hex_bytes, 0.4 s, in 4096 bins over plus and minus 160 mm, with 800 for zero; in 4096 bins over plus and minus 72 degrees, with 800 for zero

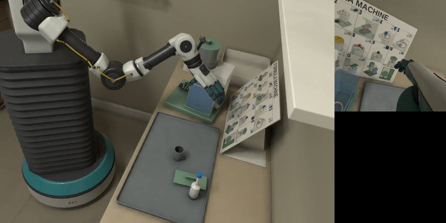R 229 666 868, 9 99 11, 82 -1 -58, 96, tips 15 -29 113, 21 122 113, 4 123 114, -12 124 111, -29 119 90. Base. Camera 1633, 7 67 74, 99 -11 0

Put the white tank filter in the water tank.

7C5826809800800800000800800800800800800800800800800800800800800800800800800
